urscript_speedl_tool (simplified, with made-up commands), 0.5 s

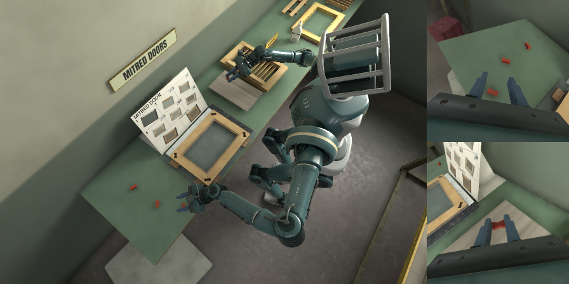R 98 1034 907, -75 60 -26, -33 0 94, 27. L -133 1050 218, -77 63 -9, -12 -1 99, 44. Base. Camera 1131, 1 90 44, 100 -1 0

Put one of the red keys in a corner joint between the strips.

right: speedl(in_tool([0.000, 0.000, 0.000, 0.00, 0.00, 0.00]), a=5)
right: rq_move(255)
left: speedl(in_tool([-0.049, 0.002, -0.007, -0.16, 0.02, 0.13]), a=5)
left: rq_move(152)
set_base([0.000, 0.000, 0.000])
